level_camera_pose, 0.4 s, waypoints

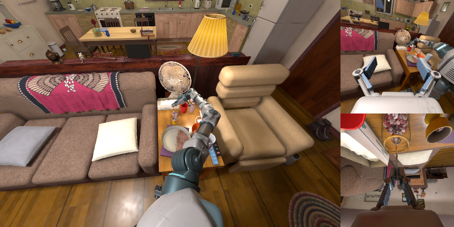R 30 769 742, -71 71 5, -8 0 -100, 8. L -478 383 -129, 25 7 97, 96 -17 -24, 96. Base. Head -72 50. Camera 915, 0 77 64, 100 0 0
R507692435429571505492500400008 L380596218525507597596483476096 B500500500 E500500

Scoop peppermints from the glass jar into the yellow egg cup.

R506697435439579505492499400000 L380596218525507596596484476096 E501500
